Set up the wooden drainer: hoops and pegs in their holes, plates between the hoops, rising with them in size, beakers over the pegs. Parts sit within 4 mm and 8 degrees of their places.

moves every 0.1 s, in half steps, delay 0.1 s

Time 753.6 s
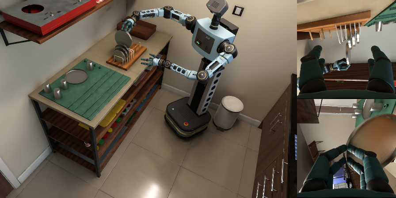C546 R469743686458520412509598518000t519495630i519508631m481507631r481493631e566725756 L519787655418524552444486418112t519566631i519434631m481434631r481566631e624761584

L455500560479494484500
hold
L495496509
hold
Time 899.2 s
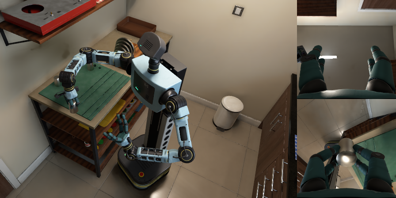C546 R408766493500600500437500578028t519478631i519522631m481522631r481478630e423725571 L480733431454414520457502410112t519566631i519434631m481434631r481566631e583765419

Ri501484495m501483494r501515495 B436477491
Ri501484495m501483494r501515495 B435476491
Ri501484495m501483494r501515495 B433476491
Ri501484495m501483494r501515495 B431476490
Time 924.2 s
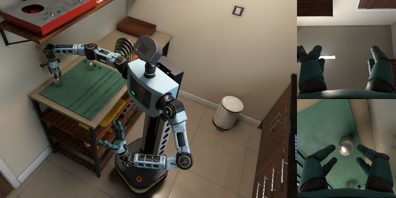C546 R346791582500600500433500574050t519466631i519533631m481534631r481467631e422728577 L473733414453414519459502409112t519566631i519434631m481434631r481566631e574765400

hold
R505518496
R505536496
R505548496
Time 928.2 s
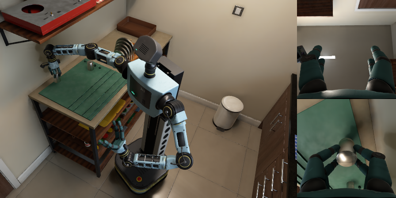C546 R346785582500600500433500574029t519478630i519523631m481523630r481477631e423726578 L473733414453414519459502409112t519566631i519434631m481434631r481566631e574765400

R504428501
hold
R504482498
hold
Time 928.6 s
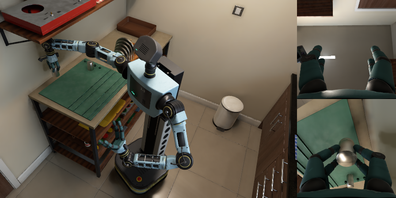C546 R346776582500600500433500574029t519478630i519523631m481523630r481477631e423724579 L473733414453414519459502409112t519566631i519434631m481434631r481566631e574765400

hold
hold
B499500499
B493497492
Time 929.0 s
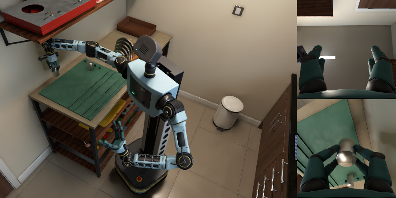C546 R346776582500600500433500574029t519478630i519523631m481523630r481477631e423724579 L473733414453414519459502409112t519566631i519434631m481434631r481566631e574765400

B481492478
R505498506500500500500 B468487463
B457484451
R508500513 B449481442
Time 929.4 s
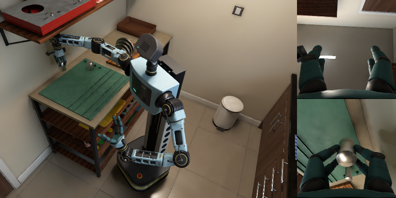C546 R361776611500600500441500580029t519478630i519523631m481523630r481477631e438724602 L471733431455414523450502413112t519566631i519434631m481434631r481566631e571765407

B445480437
B445480437
B448481441
B455483449
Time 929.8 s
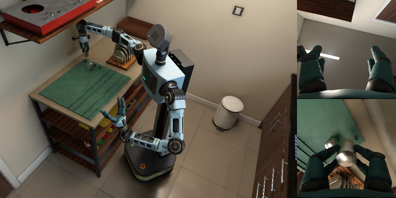C546 R398776664500600500457500590029t519478630i519523631m481523630r481478631e470724638 L472733466461414532435502424112t519566631i519434631m481434631r481566631e564765423

B466487460
B478492474
B491496489
B496493491
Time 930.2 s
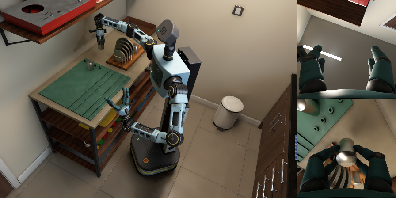C546 R418775685500600500465500594029t519478630i519523631m481523630r481478631e488724653 L475733481464413535428502430112t519566631i519434631m481434631r481566631e563765431

B493482479
B486470463
B480459450
Ri501484495m501485496r501517495 B475452440
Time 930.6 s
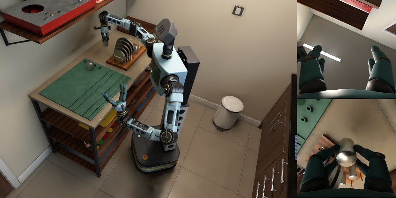C546 R433775709501600501474500597029t519478630i519523631m481523630r481478631e500724673 L469733501467414538422502438112t519566631i519434631m481434631r481566631e553765444

Ri501484495m501485496r501517495 B472448435
Ri501484495m501485496r501517495 B473448435
Ri501484495m501485496r501517495 B475452440
Rt499508498i501484494m501485495r501517494 B478458447
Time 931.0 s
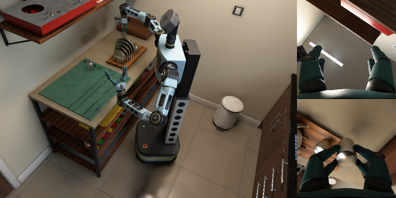C546 R473776758500600500493500600029t519478630i519523631m481523631r481478631e531724707 L468733547475414544411502454112t519566631i519434631m481434631r481566631e538765472

Ri501484494m501485495r501517494 B483467458
Ri501484495m501485495r501517494 B489478472
Ri501484495m501485495r501517494 B496491488
Ri501484495m501485495r501517494
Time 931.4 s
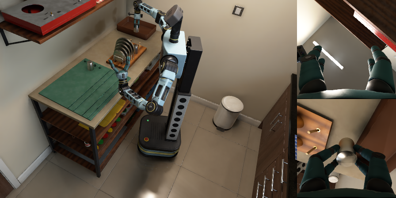C546 R495776776500600499502501600029t519478630i519523630m481523631r481478631e548724720 L471733567480414546407502462112t519566631i519434631m481434631r481566631e533765486

Ri501484495m501485495r501517494
Ri501484495m501485495r501517494
Ri501484495m501485495r501517494
Ri501484495m501485495r501517494
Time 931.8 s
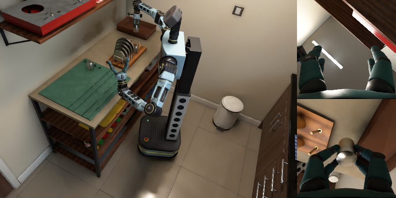C546 R493776774500600500502500600029t519478630i519523630m481523631r481477631e547724719 L469733565479414546408502462112t519566631i519434631m481434631r481566631e533765485

Ri501484495m501485495r501517494
Ri501484495m501485495r501517494
Ri501484495m501485495r501517494
Ri501484495m501485495r501517494
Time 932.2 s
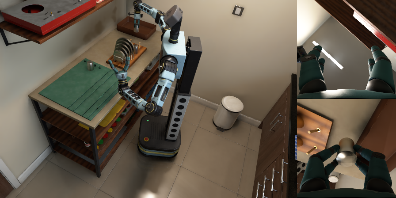C546 R494776775500600500502500600029t519478630i519523630m481523631r481477631e547724720 L470733565479414546408502462112t519566631i519434631m481434631r481566631e533765486

Ri501484495m501485495r501517494
Ri501484495m501485495r501517494
Ri501484495m501485495r501517494
R502496496i501484495m501485495r501517494
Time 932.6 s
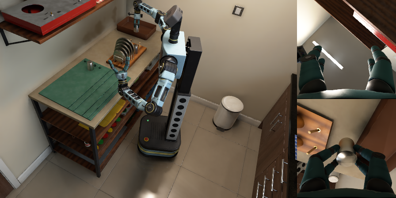C546 R494776775500600500502500600029t519478630i519523630m481523631r481477631e547724720 L470733565479414546408502462112t519566631i519434631m481434631r481566631e533765486

R496494480500490500500i501484495m501485495r501517494
R492492463500478500500i501484495m501485495r501517494
R485492443500464500500i501484495m501485495r501517494
R482490432500456500500i501484495m501485495r501517494
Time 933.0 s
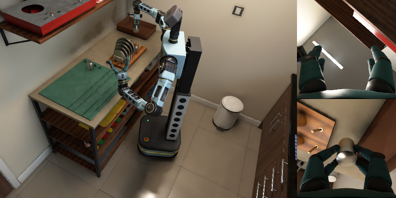C546 R492775771500600500492500600029t519478630i519523630m481523631r481477631e550724720 L470733565479414546408502462112t519566631i519434631m481434631r481566631e533765486

R479488426500452500500i501484495m501485495r501517494
R477488422498452500500i501484495m502485495r501517494
R477488422498452500500i501484495m502485495r501517494
R477488422498450500500t499508498i502484495m502485495r502517494
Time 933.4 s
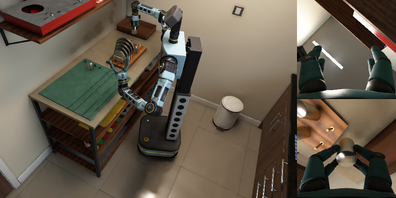C546 R487774757500600500462500593029t519478630i519523630m481523631r481477631e555722721 L470733565479414546408502462112t519566631i519434631m481434631r481566631e533765486

R479488422498450500500i502484495m502485495r502517494
R479488424498450502500i502484495m502485495r502517494
R480498432498456502500i502484495m502485495r502517494
R483510444500464500500i502484495m502485495r502517494
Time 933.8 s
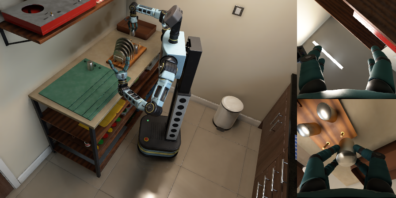C546 R483773745500600500439500579029t519478630i519523630m481523631r481478631e556722721 L470733565479414546408502462112t519566631i519434631m481434631r481566631e533765486

R489522461500476500500i502484495m502485495r502517494
R495530478i502484495m502485495r502517494
R501524490i502484495m502485495r502517494
Ri502484495m502485495r502517494
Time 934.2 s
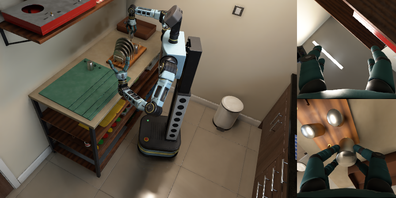C546 R482777742500600500433500574029t519478630i519523630m481523631r481478631e556722721 L470733565479414546408502462112t519566631i519434631m481434631r481566631e533765486

Ri502484495m502485495r502517494
Ri502484495m502485495r502517494
Ri501484495m502485495r502517494
Ri501484495m502485495r501517494
Ri501484495m502485495r501517494
Ri501484495m502485495r501517494
Ri501484495m502485495r501517494
Ri501484495m502485495r501517494
Ri501484495m501485495r501517494
Ri501484495m501485496r501517494
Ri501484495m501485496r501517494
Ri501484495m501485495r501517494
R502500498i501484495m501485495r501517494
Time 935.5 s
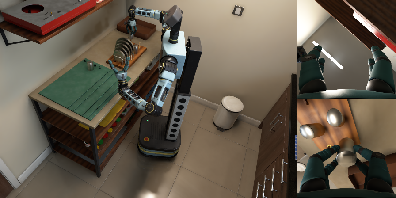C546 R482778742500600500433500574029t519478630i519523630m481523631r481478631e556722721 L470733565479414546408502462112t519566631i519434631m481434631r481566631e533765486

R500518498i501484495m501485495r501517494
R500540498i501484495m501485495r501517493
R500562500i501484495m501485495r501517493
R500572500i501484495m501485495r501517494
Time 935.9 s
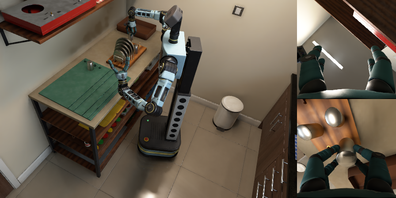C546 R482783742500600500433500574029t519478630i519523630m481523631r481478631e556723721 L470733565479414546408502462112t519566631i519434631m481434631r481566631e533765486

R502570498i501484495m501485495r501517494
R502560498i501484495m501485495r501517494
R504546498i501484495m501485495r501517494
R504534498i501484495m501485495r501517494
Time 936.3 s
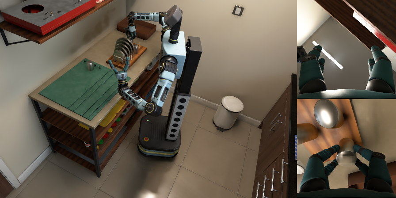C546 R482795742500600500433500574029t519478630i519523630m481523631r481478631e554725721 L470733565479414546408502462112t519566631i519434631m481434631r481566631e533765486

R502520498i501484495m501485495r501517494
Ri501484495m501485495r501517494
Ri501484495m501485495r501517494
Ri501484495m501485495r501517494
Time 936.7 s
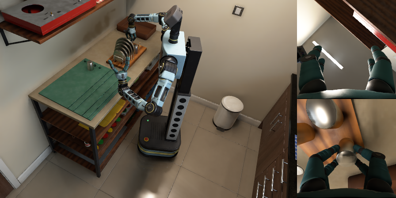C546 R482797742500600500433500574029t519478630i519523630m481523631r481478631e554725721 L470733565479414546408502462112t519566631i519434631m481434631r481566631e533765486

Ri501484495m501485495r501517494
Ri501484495m501485495r501517494
Ri501484495m501485495r501517494
R502498498i501484495m501485495r501517494
R502500498i501484495m501485495r501517494
Ri501484495m501485495r501517494
R502502498i501484495m501485495r501517494
Ri501484495m501485495r501517494
R502502498i501484495m501485495r501517494
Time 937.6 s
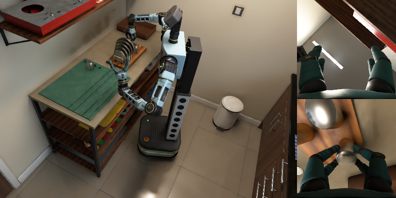C546 R482797742500600500433500574029t519478630i519523630m481523631r481478631e554726721 L470733565479414546408502462112t519566631i519434631m481434631r481566631e533765486

Ri501484495m501485495r501517494
R504500498i501484495m501485495r501517494
Ri501484495m501485495r501517494
Ri501484495m501485495r501517494
R502500498i501484495m501485495r501517494
Ri501484495m501485495r501517494
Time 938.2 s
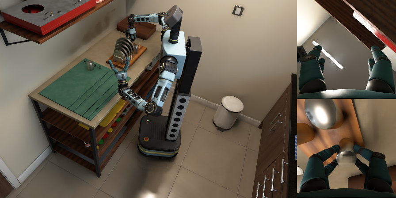C546 R482798742500600500433500574029t519478630i519523630m481523631r481478631e554726721 L470733565479414546408502462112t519566631i519434631m481434631r481566631e533765486

Ri501484495m501485495r501517494
R502498498i501484495m501485495r501517494
Ri501484495m501485495r501517494
Ri501484495m501485495r501517494
Ri501484495m501485495r501517494
Ri501484495m501485495r501517494
Ri501484495m501485495r501517494
Rt500504499i501490497m501491497r501510497
Rt500501500i500498500m500498500r500502500
Rt500498500i500502500m500502500r500498500
Rt500496500i500504500m500504500r500496500
Rt500492500i500508500m500508500r500492500
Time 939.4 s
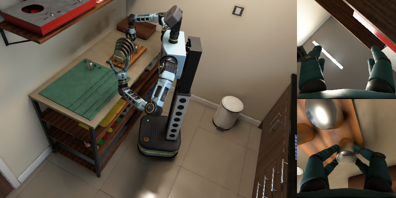C546 R482798742500600500433500574034t519475630i519525631m481525631r481475631e554726721 L470733565479414546408502462112t519566631i519434631m481434631r481566631e533765486

Rt500491500i500508500m500509500r500491500
Rt500494501m500506500r500494500
Ri500503500
hold
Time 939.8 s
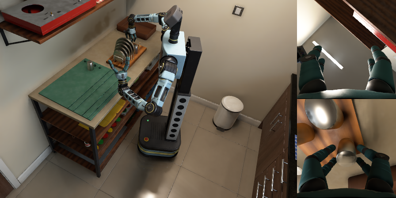C546 R482798742500600500433500574050t519467631i519533631m481533631r481467631e554726721 L470733565479414546408502462112t519566631i519434631m481434631r481566631e533765486

hold
R502490498
R502470498
R502444498
R502416498
R502394500
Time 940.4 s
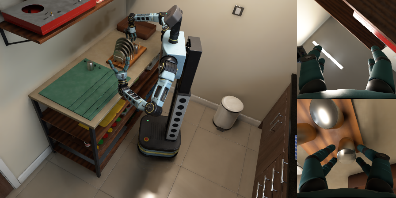C546 R482790742500600500433500574050t519467631i519533631m481533631r481467631e555724721 L470733565479414546408502462112t519566631i519434631m481434631r481566631e533765486

R502380500
R506378497
R513382492504500504500
R527394487511500509500
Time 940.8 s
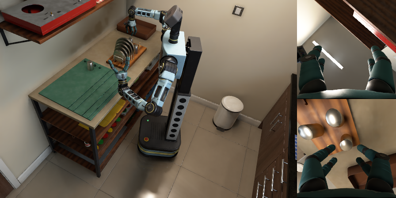C546 R482771742499600501433499574050t519467631i519533631m481533631r481467631e557721721 L470733565479414546408502462112t519566631i519434631m481434631r481566631e533765486

R546414479522500516500
R561430469529500521500
R570440464533500524500
R574446461535500526500e622460472
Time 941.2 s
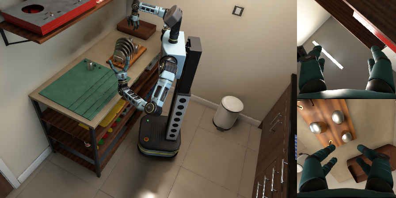C546 R489759739490599513434484573050t519467631i519533631m481533631r481467631e572714720 L470733565479414546407502462112t519566631i519434631m481434631r481566631e533765486

R574448459535500526500e620466462
R570454462533500524500e610478457
R559464467526500519500e590484459
R543474475518500514500e565490466
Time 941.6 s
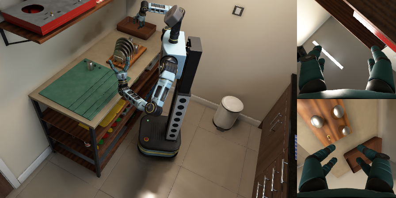C546 R500751733476591533438460567050t519467631i519533631m481533631r481467631e591709713 L470733565479414546408502462112t519566631i519434631m481434631r481566631e533765486

hold
R511494493504500504500
hold
R502498500
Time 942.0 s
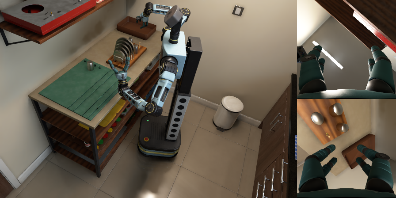C546 R504748731472588539440452564050t519467631i519533631m481533631r481467631e595708710 L470733565479414546408502462112t519566631i519434631m481434631r481566631e533766486

hold
hold
hold
B501502500
B504509501
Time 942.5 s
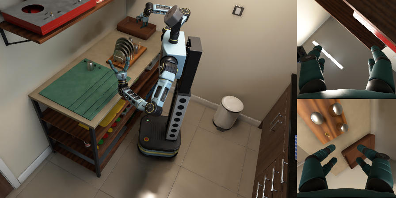C546 R504748731472588539440452564050t519467631i519533631m481533631r481467631e595708710 L470733565479414546408502462112t519566631i519434631m481434631r481566631e533766485

B509520503
B515532506
B519542507
B522549508
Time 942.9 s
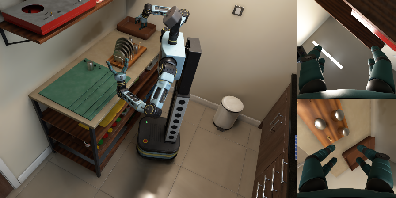C546 R497748721471588538439452563050t519467631i519533631m481533631r481467631e587708698 L466733555479414546408502461112t519566631i519434631m481434631r481566631e528765472

B524554509
B526557509
B526556509
B524552509
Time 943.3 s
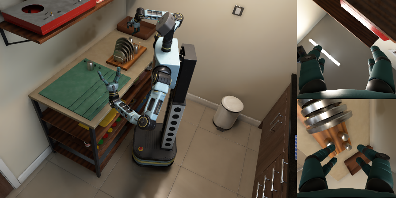C546 R479748691471588538437452562050t519467631i519533631m481533631r481467631e571708675 L452733524477414545409502458112t519566631i519434631m481434631r481566631e519766448

B521546508
B517539506
B513529504
B508517503
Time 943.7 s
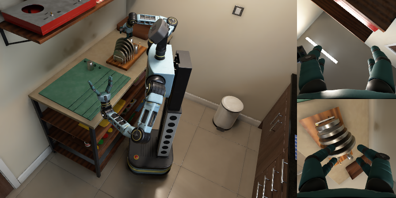C546 R468748671470588538436452560050t519467631i519533631m481533631r481467631e561708657 L445733504476413544410502456112t519566631i519434631m481434631r481566631e513765429

hold
hold
hold
hold
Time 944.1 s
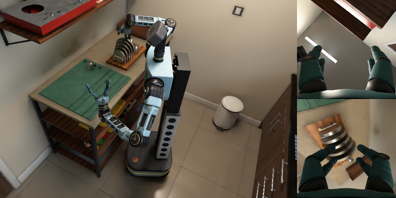C546 R468748671470588537436452560050t519467631i519533631m481533631r481467631e560708656 L445733504476414545410502456112t519566631i519434631m481434631r481566631e513766428

hold
R473510479496506498500
R444526469490510495500
R416542458484516491500
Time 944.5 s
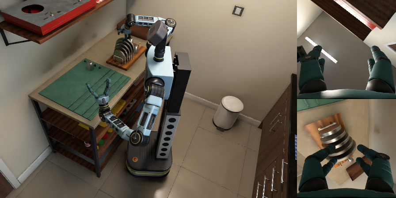C546 R464750669472589536437454563050t519467631i519533631m481533631r481467631e555709658 L445733503476414544410502456112t519566631i519434631m481434631r481566631e513766428

R397552451479520489500
R389556444479522489500
R387556440480522491500
R387556438480522491500
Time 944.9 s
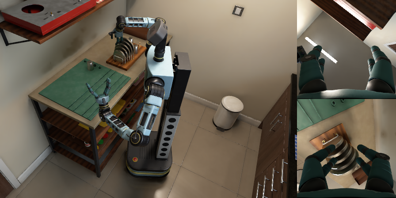C546 R446759661482594528442467575050t519467631i519533631m481533631r481467631e530716665 L444733504476414544410502456112t519566631i519434631m481434631r481566631e513766428

R387556440480522491500
R387556440480522491500
R387556440480522491500e365558451
R387556440480520491500e371546439
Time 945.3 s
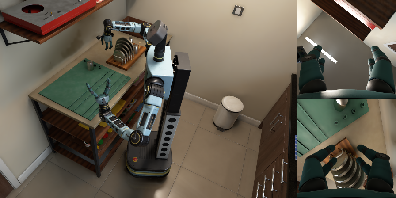C546 R427768652491598517451480585050t519467631i519533631m481533631r481467631e506728660 L444733503476414544410502456112t519566631i519434631m481434631r481566631e513765428

R387556442480520491500e374534426
R385554442480520491500
R389554446480520493500
R412560454486518495500
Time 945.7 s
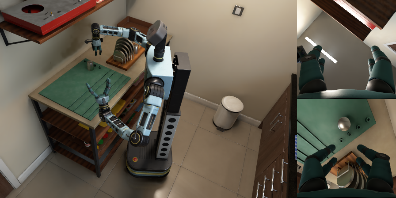C546 R410777644498600506460493591050t519467631i519533631m481533631r481467631e485733647 L444733503476414544410502456112t519566631i519434631m481434631r481566631e513766428

R438564467490512497500
R467558482
R486548495
R496528500
